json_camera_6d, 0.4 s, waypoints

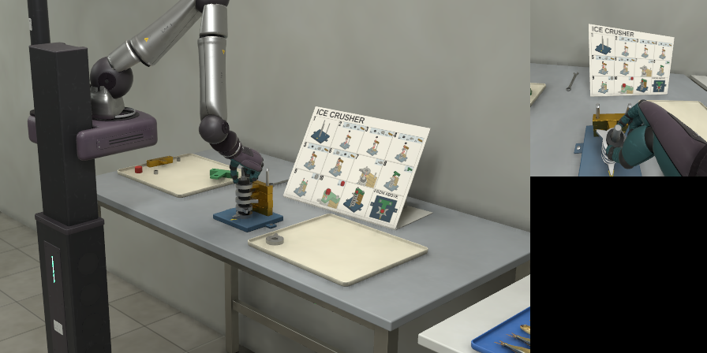R -57 6 2278, -14 72 68, 95 -9 29, 19, tips 16 22 125, 15 67 126, 7 45 64, -10 43 57, -22 42 52. Base. Camera 813, 0 -95 -30
{"arm": {"position": [-0.057, 0.006, 2.278], "rotation": [-0.276, -0.684, 0.675, 0.951, -0.093, 0.295], "gripper": 0.019, "thumb": [0.016, 0.022, 0.125], "index": [0.015, 0.067, 0.126], "middle": [0.007, 0.045, 0.064], "ring": [-0.010, 0.043, 0.057], "little": [-0.022, 0.042, 0.052]}, "base": [0.000, 0.000, 0.000]}

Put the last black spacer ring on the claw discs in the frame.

{"arm": {"position": [-0.058, -0.026, 2.268], "rotation": [-0.275, -0.685, 0.675, 0.951, -0.092, 0.294], "gripper": 0.030, "thumb": [0.015, 0.016, 0.125], "index": [0.015, 0.077, 0.125], "middle": [0.007, 0.044, 0.071], "ring": [-0.009, 0.040, 0.061], "little": [-0.022, 0.041, 0.055]}, "base": [0.000, 0.000, 0.000]}
